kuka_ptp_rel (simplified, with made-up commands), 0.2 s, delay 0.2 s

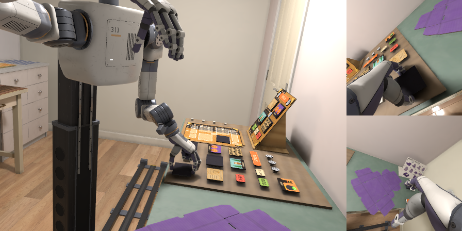R joints 108 66 -76 122 -98 91 -125, 478 -261 478, 0 0 -100, 100 0 0, 96, tips 15 -12 123, 21 106 124, 4 106 125, -13 107 122, -28 104 102. L joints -10 12 -39 120 -30 -89 64, 366 114 29, 0 0 -100, -89 -45 0, 68, tips 15 -5 124, 24 -88 125, 6 -88 125, -10 -40 65, -21 -39 58. Torso joints 798. Base. Camera 884 -794 517, -52 81 -26, 82 56 10

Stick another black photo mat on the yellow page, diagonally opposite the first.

R: PTP_REL {A1 0.01, A2 -0.03, A3 0.00, A4 0.03, A5 -0.01, A6 0.02, A7 0.05}
L: PTP_REL {A1 -1.47, A2 2.47, A3 1.87, A4 4.31, A5 1.76, A6 -1.16, A7 -1.36}
L: GRIP(65.3)
